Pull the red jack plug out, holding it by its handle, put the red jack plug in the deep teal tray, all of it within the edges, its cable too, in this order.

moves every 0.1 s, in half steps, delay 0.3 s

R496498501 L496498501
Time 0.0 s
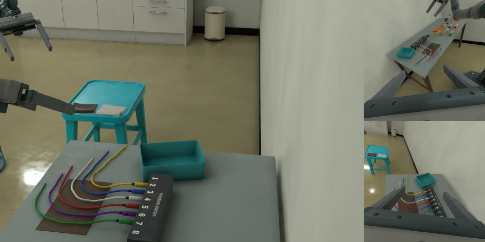C527 R420621506555556562581482444128e368651415 L366634650549554432416509447128e266649688

hold
R497500501
R501502503501502503500 L498498499
R503504503501502504500
R504508506502502507500e510502508
R508512509503504510500e512506508
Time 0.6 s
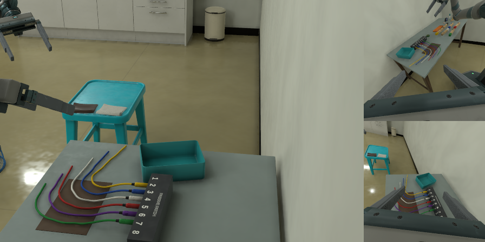C527 R420621506555556562581483444128e368651415 L366634650549554432416509447128e266649688

R509516511505506510500e514508513
R513520513504506512500e518506517
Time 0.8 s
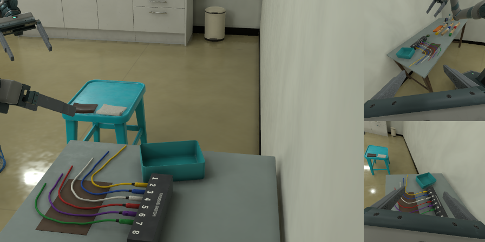C527 R421622506554557562581485443128e369650415 L366634649549554432416509447128e266649688

R514522515504506514500e518504515
R515526518503508516500e520502515
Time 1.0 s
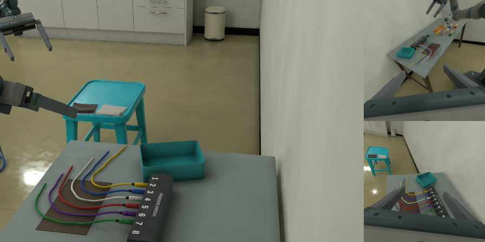C527 R422624507553558562580488442128e370651416 L366634649549554432416509447128e266649688

R516528520502510518500e522502516
R516532520504510520500e524504521
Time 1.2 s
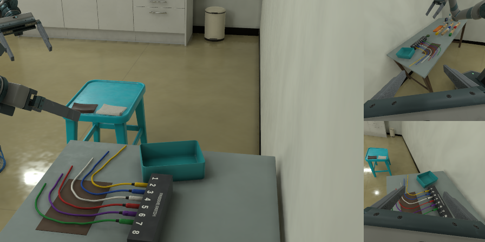C527 R424626509552559561580492440128e371652418 L366634649549554432416509447128e266649688

R518534523504512520500e526504524
R519538524503512522500e526504524
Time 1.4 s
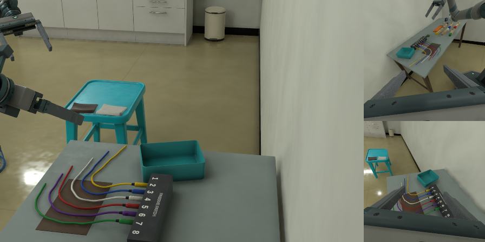C527 R425628510550562561578497438128e373652419 L366634649549554432416509447128e266649688

R521538526501514522500e530500525
R520542528500514523500e530498525
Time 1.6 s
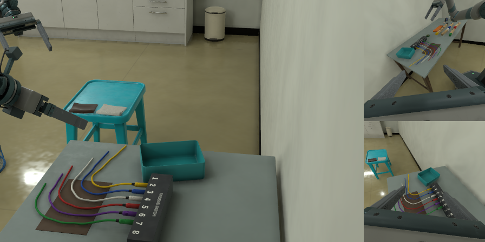C527 R427632512548564560576502436128e375653421 L366634649549554432416509447128e266649688

R518542527500516523500e528498524
R518544527499516523500e529496527
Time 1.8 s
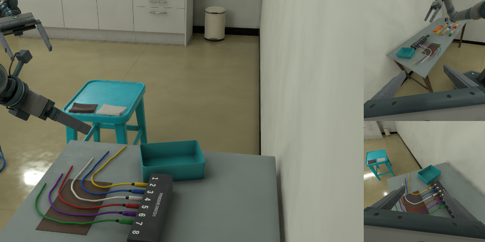C527 R429635514546567558573508433128e378653423 L366634649549554432416509447128e266649688

R519546525497518522500e529496527
R518546527497520522500e531494527
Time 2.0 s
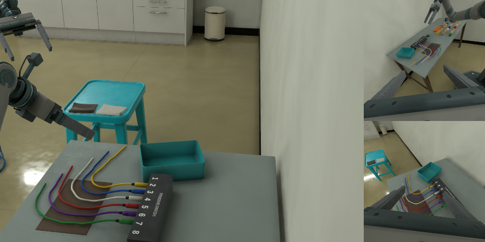C527 R431639517543571556570513429128e380653425 L366634649549554432416509447128e266649688

R519546525495520521500e531492527
R519546524495522521500e531490527
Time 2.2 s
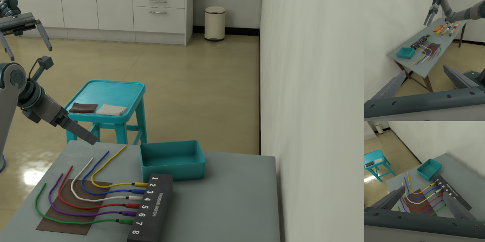C527 R433643519541574553565517426128e382653428 L366634649549554432416509447128e266649688

R519546519494522519500e527490526
R518546517492524518500e527486526
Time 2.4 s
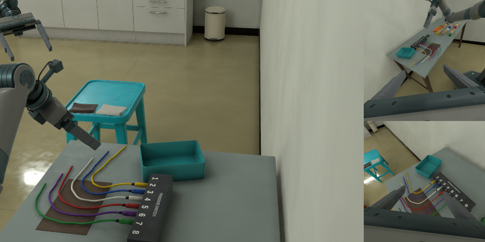C527 R435648522539578550559521422128e385652430 L366634649549554432416509447128e266649688

R516544514490524516500e526482524
R517542512490524516500e526482524
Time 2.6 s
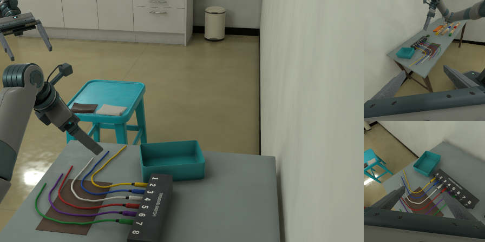C527 R437652524537581545552523417128e388651432 L366634649549554432416509447128e266649688

R516542508491526514500e524482523
R516540503489526513500e522486522
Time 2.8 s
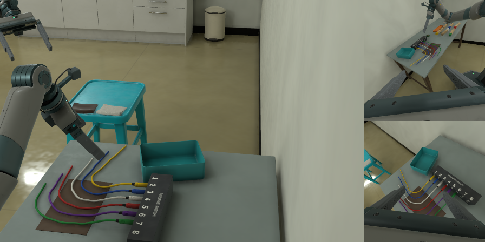C527 R439656525536584540544522413128e390650434 L366634649549554432416509447128e266649688

R518538498488526511500e522482522
R516536495489526509500e520484522
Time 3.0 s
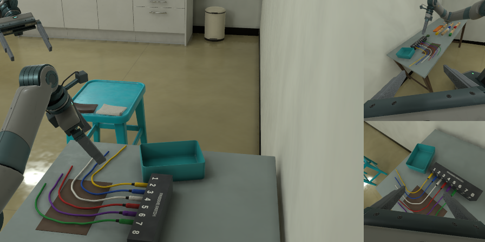C527 R440660526535587535537522410128e392648436 L366634649549554432416509447128e266649688

R516534491489526507500e517484518
R514530490489526507500e517484518
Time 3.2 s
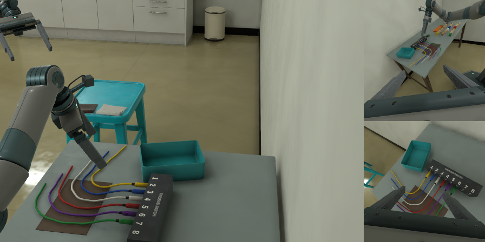C527 R442664526534590529529520406128e394647438 L366634649549554432416509447128e266649688

R515528486488526504500e516482516
R513526486489524502500e515486518
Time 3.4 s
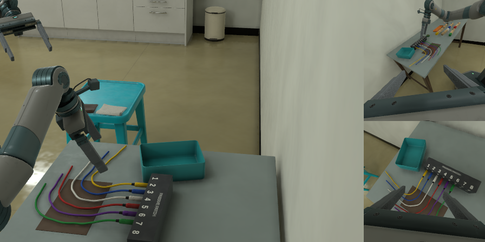C527 R444667525533591523520517404128e395645439 L366634649549554432416509447128e266649688

R514524484489524502500e514486515
R513520481489522501500e512488515
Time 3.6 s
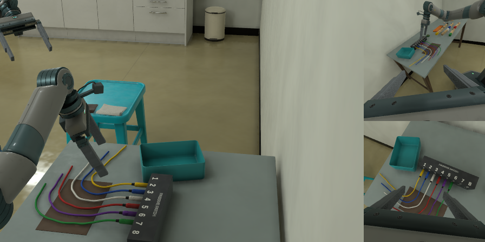C527 R445670524533593517512514402128e396643440 L366634649549554432416509447128e266649688

R511518480489520501500e511486512
R511516480492518499500e509488511
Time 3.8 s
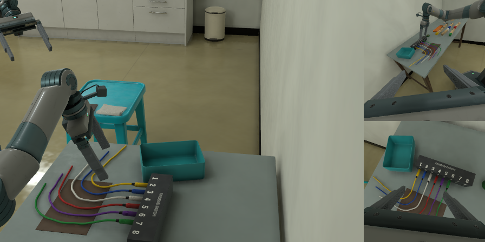C527 R447672523534593511505510401128e397642441 L366634649549554432416509447128e266649688

R508514482492518499500e508492509
R508510482494516500500e507496511
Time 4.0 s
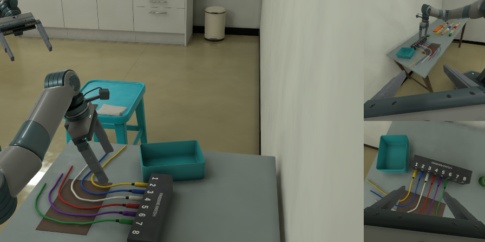C527 R448674521534594506499507400128e398640442 L366634649549554432416509447128e266649688

R506508483494514500500e507496511
R505506487494512500500e506492506
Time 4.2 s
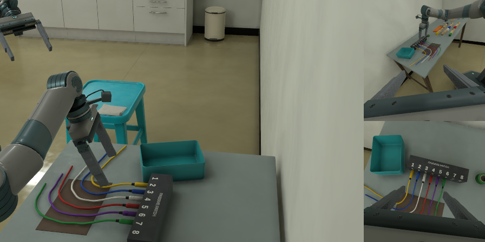C527 R449676520534594502493504400128e398639443 L366634649549554432416509447128e266649688

R504504489494510498500
R503502492
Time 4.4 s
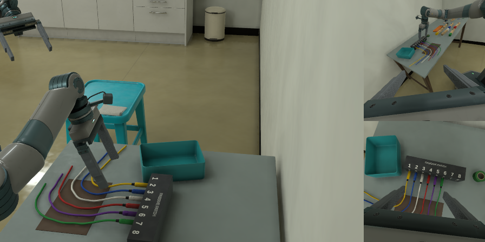C527 R450677518534594499489503401128e399639443 L366634649549554432416509447128e266649688

R500500494498504499500
hold
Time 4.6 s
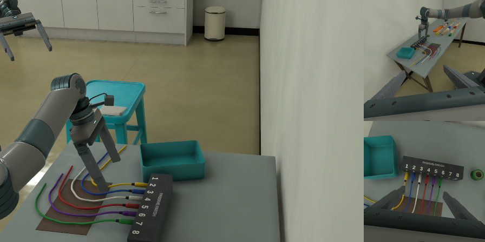C527 R451678517534594496485501401128e399638443 L366634649549554432416509447128e266649688

hold
hold
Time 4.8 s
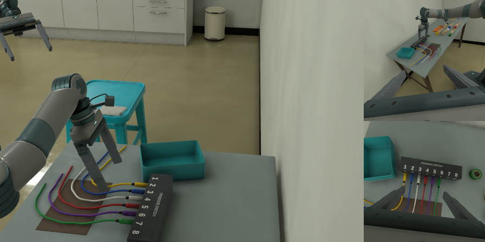C527 R451678517534594495484500401128e399638443 L366634650549554432416509447128e266649688

hold
R497498501
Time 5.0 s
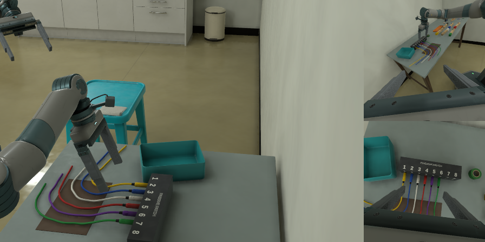C527 R451678516534594494484500401128e399637443 L366634649549554432416509447128e266649688

hold
R496496501
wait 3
R498500499500500500460
R509516499500500500460
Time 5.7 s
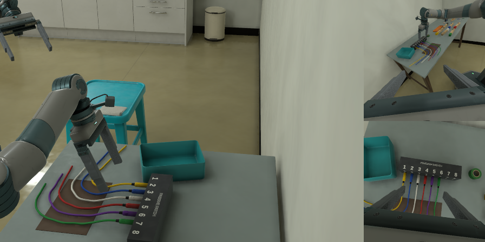C527 R451678516534594494484500401128e399638443 L366634649549554432416509447128e266649688

R520534496500500500460
R532550494501500498460
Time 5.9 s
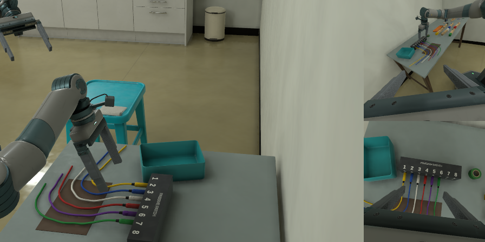C527 R451678516534594494484500401128e399638443 L366634649549554432416509447128e266649688

R537558491501500498460
R539562492501500498477
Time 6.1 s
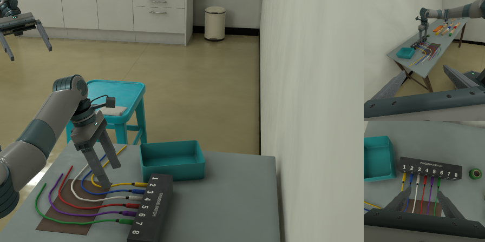C527 R453680516534594494484500401079e399638443 L366634649549554432416509447128e266649688

R539564492
R535562495
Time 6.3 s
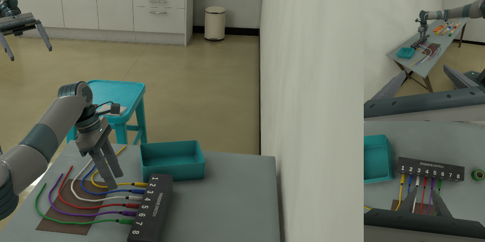C527 R456686516534594494484500401039e399639443 L366634649549554432416509447128e266649688

R529556495
R522550497
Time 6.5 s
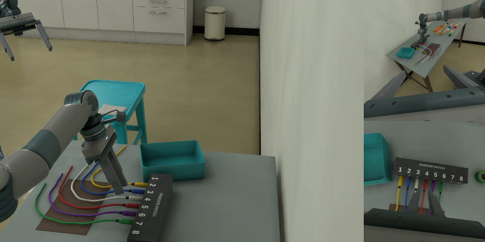C527 R460691515534594495484500401026e399641443 L366634649549554432416509447128e266649688

R516542495
R510528497
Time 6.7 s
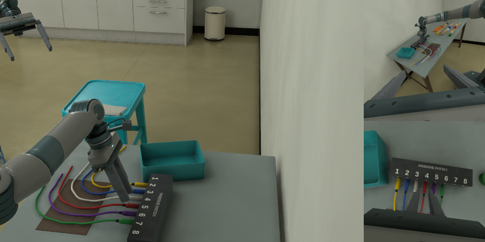C527 R463697515534594495484500401026e399643444 L366634649549554432416509447128e266649688

R505516498
hold
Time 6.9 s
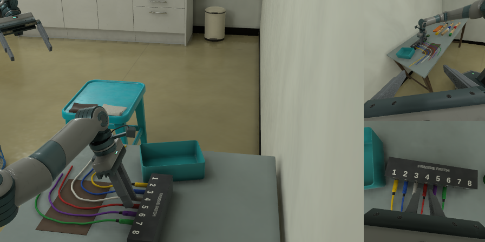C527 R464701514534594495484500401026e399644444 L366634649549554432416509447128e266649688

hold
hold
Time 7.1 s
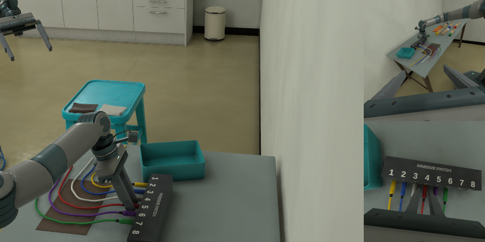C527 R465703514534594495484500401026e399644444 L366634649549554432416509447128e266649688

R497498501500500500474
hold
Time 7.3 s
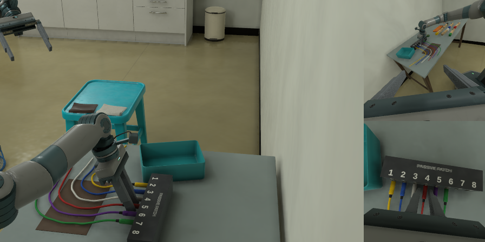C527 R465704514535594495484500401026e398645444 L366634649549554432416509447128e266649688

R497496501500500500500
hold
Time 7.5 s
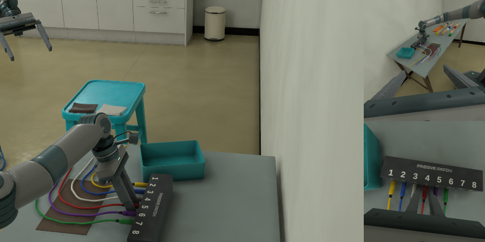C527 R465704514534594494484500401013e398645444 L366634649549554432416509447128e266649688

hold
hold
R493496502
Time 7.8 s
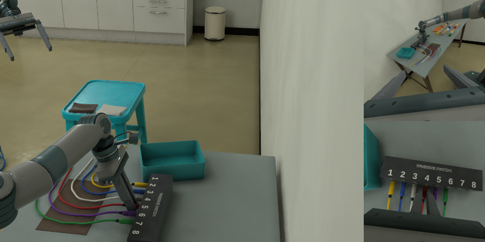C527 R465704514534594494483500401012e399645444 L366634649549554432416509447128e266649688

R486496504
R475496506
R461496508
R450496510
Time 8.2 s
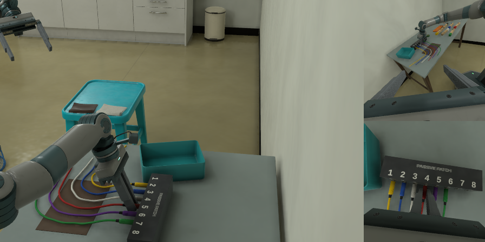C527 R465704514534594494483500401012e398645444 L366634649549554432416509447128e266649688

R446496511
R454494510
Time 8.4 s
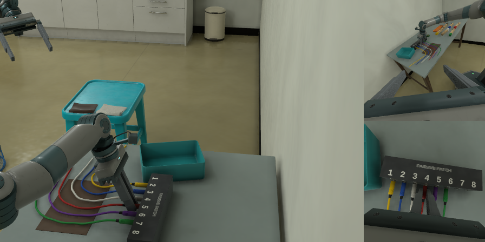C527 R465704514535593494483500401012e398644443 L367634649549554432416509447128e266649688

R470488507
R487466502500504500500
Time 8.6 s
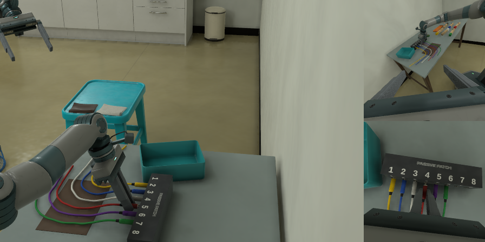C527 R461704515535593494483500401012e398644443 L366634649549554432416509447128e266649688

R496438499502510501500
R500402500503518499500 L498498499
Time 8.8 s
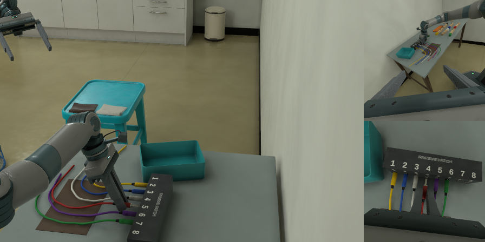C527 R457703516535594494484500401012e397643442 L365634650549554432416509447128e265649688

R501380498504520499500
R501364498503522497500
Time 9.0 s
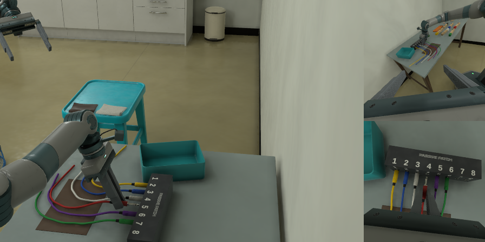C527 R456700516535594494482500402012e398643442 L366634649549554432416509447128e266649688

R501362496504524499500e527478539
R503362497503524499500
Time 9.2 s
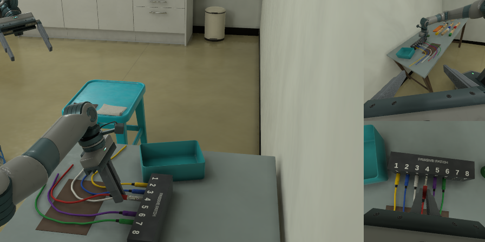C527 R456692516535594493477501403012e399641444 L366634649549554432416509447128e266649688

R503366497503522499500e531468546
R503382499503520499500e526450536
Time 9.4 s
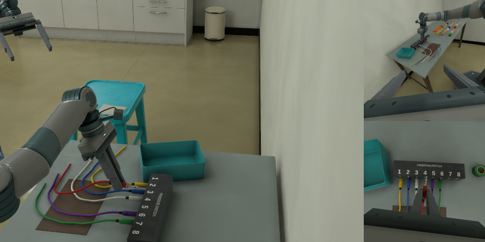C527 R457680515535593493471503404012e401639446 L366634649549554432416509447128e266649688

R503398499503518499500e518432521
R503412499503516499500e513428513
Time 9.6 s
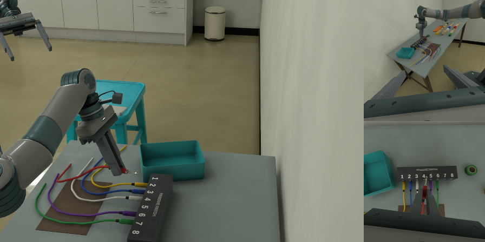C527 R457668515534594491464504407012e403637450 L366634649549554432416509447128e266649688

R508416496503514497500e507426511 Le503498499
R514416496505516498500e506426515
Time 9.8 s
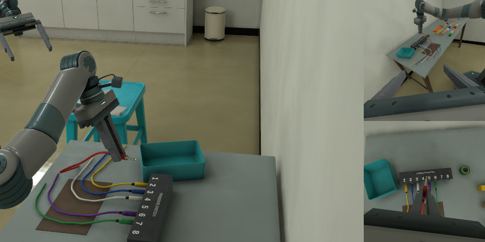C527 R458659515534594490459505409012e405631452 L366634650549554432416509447128e266649688

R521416494505518498500e503422516
R527420495505524498500e505426523
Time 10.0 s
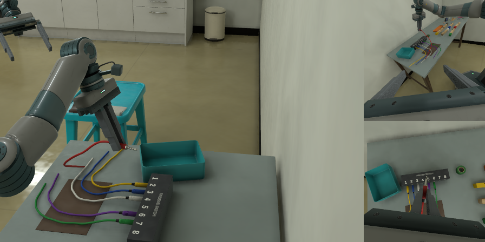C527 R458651515533594489454506411012e405625453 L366634650549554432416509447128e266649688

R535428491506532496500e505434527
R539438490508538496500e508444532
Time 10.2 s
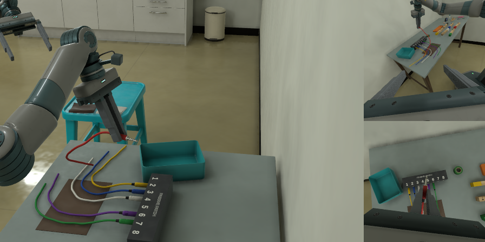C527 R460644515533594489450507414012e406618454 L366634649549554432416509447128e266649688

R542456489508542494500e508460532
R542470489508544494500e511472536
